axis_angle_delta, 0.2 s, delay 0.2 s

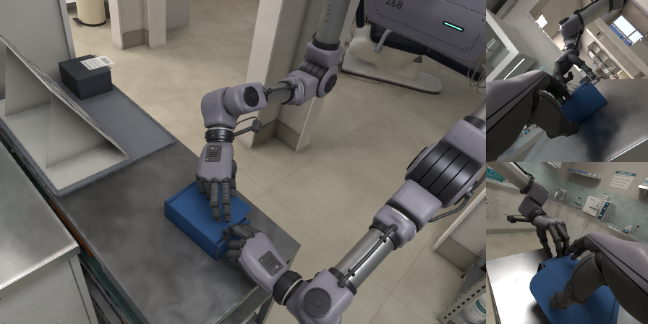R 440 -118 76, 5 38 -92, 84 49 25, 83, tips 16 -2 124, 25 96 125, 5 96 125, -11 40 66, -27 38 59. L 489 -38 43, 1 -73 -68, 7 68 -73, 43, tips 15 -17 125, 23 -76 125, 5 -76 125, -11 -40 66, -27 -38 59. Base. Camera 858 199 697, -60 -43 -68, -68 72 15

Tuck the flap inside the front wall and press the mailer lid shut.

right position: -1.1 -0.2 -1.5; rotation: 0.51 -0.69 0.51 6.1; gripper: 8.2; thumb: -0.1 0.0 0.1; index: 0.0 0.0 0.0; middle: 0.0 0.0 0.0; ring: 0.0 0.0 0.0; little: 0.0 0.0 0.0
left position: -0.8 0.3 -1.5; rotation: 0.98 0.18 -0.01 2.3; gripper: 2.8; thumb: 0.0 0.0 0.0; index: -0.2 2.6 -0.7; middle: 0.0 0.6 0.0; ring: 0.0 0.0 0.0; little: 0.0 0.0 -0.1
base: 0.0 0.0 0.0
